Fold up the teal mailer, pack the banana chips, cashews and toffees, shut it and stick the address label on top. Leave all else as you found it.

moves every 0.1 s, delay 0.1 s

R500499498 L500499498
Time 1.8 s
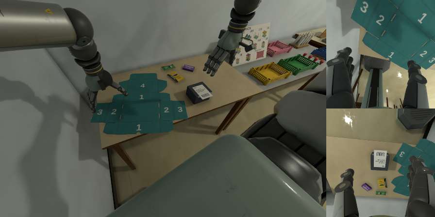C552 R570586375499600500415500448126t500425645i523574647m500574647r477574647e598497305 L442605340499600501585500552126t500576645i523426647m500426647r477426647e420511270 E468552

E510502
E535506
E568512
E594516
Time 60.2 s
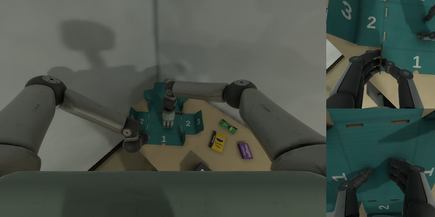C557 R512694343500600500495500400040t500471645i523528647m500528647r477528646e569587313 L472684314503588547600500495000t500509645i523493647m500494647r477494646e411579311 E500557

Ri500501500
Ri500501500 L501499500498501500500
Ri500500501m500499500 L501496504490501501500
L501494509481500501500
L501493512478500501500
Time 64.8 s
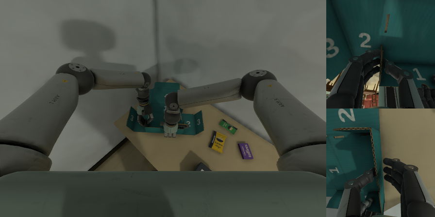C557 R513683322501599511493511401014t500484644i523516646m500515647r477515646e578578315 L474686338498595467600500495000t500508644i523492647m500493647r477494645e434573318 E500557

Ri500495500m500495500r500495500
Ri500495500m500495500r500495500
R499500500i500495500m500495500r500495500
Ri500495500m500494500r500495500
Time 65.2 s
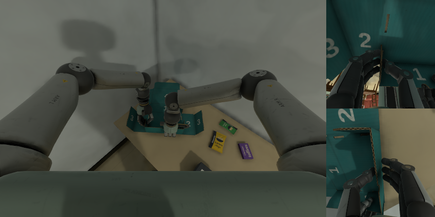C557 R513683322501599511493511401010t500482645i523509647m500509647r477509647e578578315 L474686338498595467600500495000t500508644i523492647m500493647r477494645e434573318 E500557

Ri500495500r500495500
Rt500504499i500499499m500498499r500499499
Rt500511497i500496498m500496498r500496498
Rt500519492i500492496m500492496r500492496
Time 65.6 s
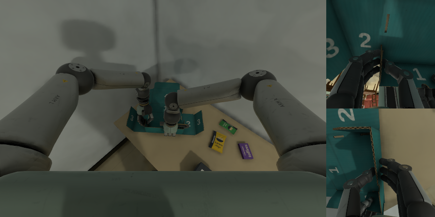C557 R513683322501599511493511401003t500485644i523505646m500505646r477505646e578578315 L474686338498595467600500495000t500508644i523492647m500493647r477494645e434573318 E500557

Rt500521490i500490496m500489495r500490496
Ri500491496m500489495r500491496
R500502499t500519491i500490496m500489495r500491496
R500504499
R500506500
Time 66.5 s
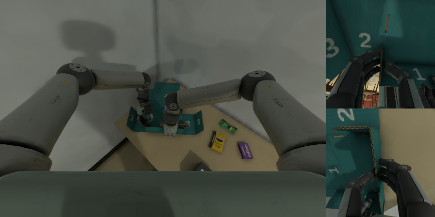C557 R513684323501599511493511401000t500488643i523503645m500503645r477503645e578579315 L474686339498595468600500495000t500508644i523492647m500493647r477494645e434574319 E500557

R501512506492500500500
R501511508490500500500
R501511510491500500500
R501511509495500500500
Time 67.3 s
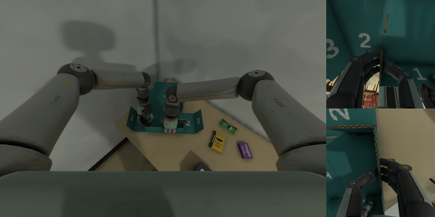C557 R513684325500600496494496400000t500491642i523505646m500505646r477506645e577578316 L474686339498595468600500495000t500508644i523492647m500493647r477494645e435574320 E500557

hold
hold
hold
hold
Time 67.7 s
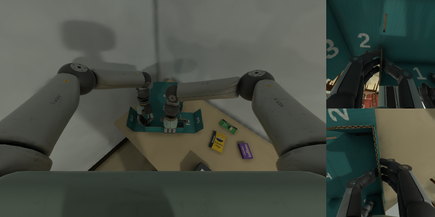C557 R513684325500600496494496400000t500491642i523505646m500505646r477506646e577578315 L474686339498594467600500495000t500508644i523492647m500493647r477493646e435573319 E500557

L500500500500500500500
hold
L500500500
hold
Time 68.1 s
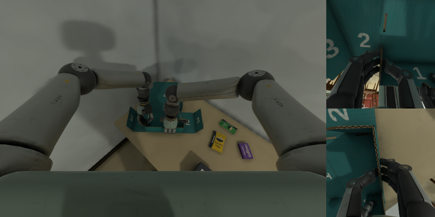C557 R513684325500600496494496400000t500491642i523505646m500505646r477506646e577578315 L474685339498594467600500495000t500508644i523492647m500493647r477493646e435574319 E500557

Lt500484491i500510495m500511495r500508496
Lt500494498i500503499m500504499r500503499
Lt500501500i500499500m500499500r500499500
hold
Lt500501500i500499500r500499500
Lm500499500r500499500
Lt500503500i500497500m500497500r500497500
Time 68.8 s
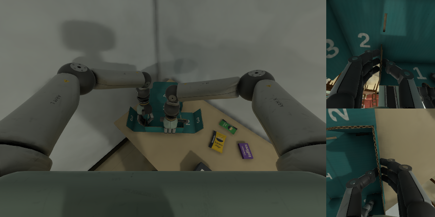C557 R513684325500600496494496400000t500491642i523505646m500505646r477506646e577578315 L474685339498594467600500495001t500510645i523490648m500491647r477491646e435573319 E500557

Lt500507499i500493499m500492499r500493500
Lt500511500i500491499m500490499r500490500
Li500492499m500491499r500491500
hold
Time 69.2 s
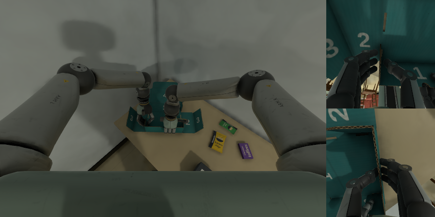C557 R513684325500600496493496400000t500491642i523505646m500505646r477506646e577578315 L474686339498594467600500495019t500519645i523483647m500482646r477483646e435573319 E500557

hold
L500498500t500502500i500498500
L500487502502500500500t500504500i500496500m500497500r500497500
L500475506i500497500
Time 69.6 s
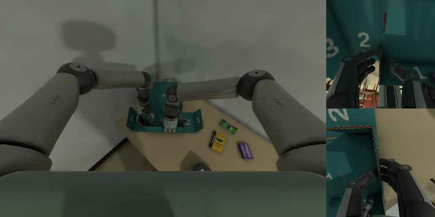C557 R513684325500600496494496400000t500491642i523505646m500505646r477506646e577578315 L474683339498595468600500495025t500522645i523479647m500479646r477480646e433572319 E500557

L500468509502501500500
L500467513502501500500i500499500m500498500r500498500
L501474523506500499500t500503500i500497500m500497500r500496500
R501511500500500500500 L502482534511500499500t500503500i500497500m500497500
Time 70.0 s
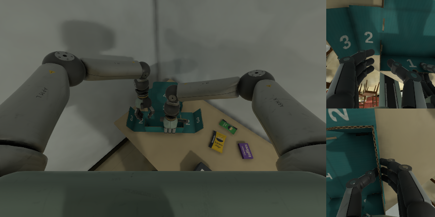C557 R513684325500600496493496400000t500491642i523505646m500505646r477506646e577578315 L474670346499596474600500494031t500525645i523477647m500476646r477476646e430563320 E500557

L501491541513500499500
L501496544514500499500
L501499544515500499500
L501501542514501500500
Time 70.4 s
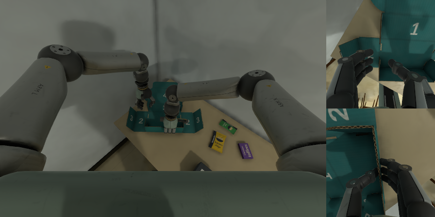C557 R513684325499600496494496400000t500491642i523505646m500505646r477506645e577578315 L475668365500600494600500494035t500527645i523474647m500474646r477474646e432560320 E500557

L501506535509501500500
L501510526505500500500
L501508514
hold
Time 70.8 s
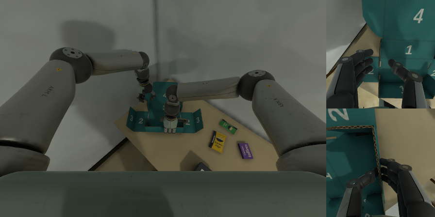C557 R513684325499600496494496400000t500491642i523505646m500505646r477506645e577578315 L475670377500600503600500493036t500527645i523474647m500474646r477474646e438563321 E500557

L499500500
hold
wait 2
L500501500
L499502500
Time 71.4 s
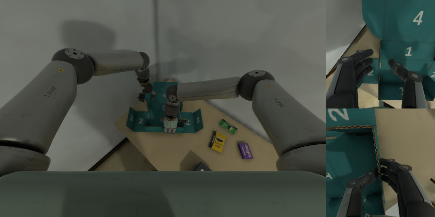C557 R513684325499600496494496400000t500491642i523505646m500505646r477506645e577578315 L475670377500600503600500493036t500527645i523474647m500474646r477474646e438563321 E500557

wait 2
L500500500
hold
L499504500500499500500t500497500i500504500m500503500r500503500
L496511499500498500500t500495500i500505500m500506500r500506500
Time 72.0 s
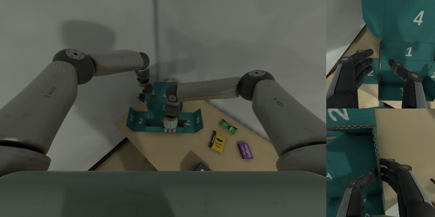C557 R513684325499600496494496400000t500491642i523505646m500505646r477506645e577578315 L475671377500600503600500494035t500527645i523474647m500474646r477474646e438564321 E500557

L495517499500498500500i500505500m500509500r500509500
L497519500t500495500i500505500m500504500r500504500
L500520500t500495500i500505500m500505500r500504500
L501520500t500495500i500504500r500503500
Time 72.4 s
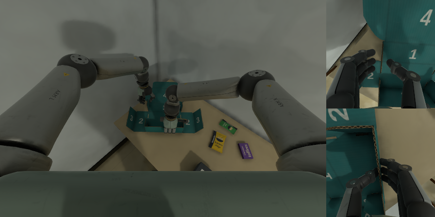C557 R513684325499600496494496400000t500491642i523505646m500505646r477506645e577578315 L474677377500600503600500496024t500523645i523480647m500481646r477481646e439568320 E500557

L501520499t500498500i500501500m500501500r500501500
L501519500t500493498i500504499m500504499r500504499
L500515500t500499500i500501500m500499500r500499500
L500507500t500495498i500503499m500502499r500502499
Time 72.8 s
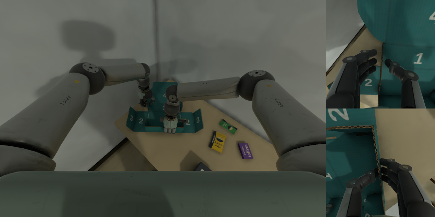C557 R513684325499600496494496400000t500491642i523505646m500505646r477506645e577578315 L474686377500600503600500496017t500518645i523483647m500484646r477483646e444574319 E500557

L500501500t500501501i500500501m500499501r500500501
Lt500499500i500501500m500501500
Lt500495498i500503499m500503499r500502499
Lt500499501i500503500m500502500r500502500
Lt500497501i500504500m500504500r500504500
Li500503501m500503501
Lt500496500i500504500m500504500r500504500
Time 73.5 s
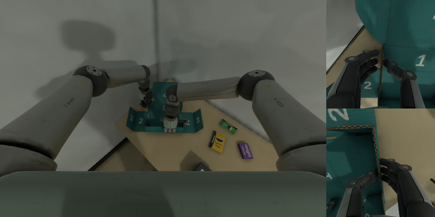C557 R513684325499600496494496400000t500491642i523505646m500505646r477506645e577578315 L474688377500600503600500496009t500514645i523488646m500487646r477486646e445576319 E500557

Lt500496500i500505500m500504500r500504500
Lt500495500i500505500m500505500r500504500
Lt500496500i500505500m500504500r500504500
Lt500501500i500500499m500505500r500505500
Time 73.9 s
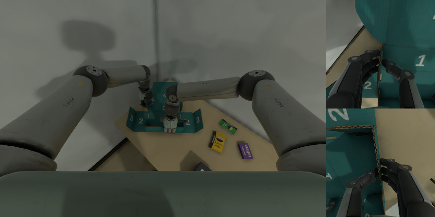C557 R513684325499600496494496400000t500491642i523505646m500505646r477506645e577578315 L474688377500600503600500496001t500510645i523492647m500492647r477491646e445576319 E500557

Li500500499m500500499r500505500
Lt500493497i500505498m500502499r500502499
Lt500486494i500508498m500505498r500503498
Lt500481491i500510497m500508497r500505497
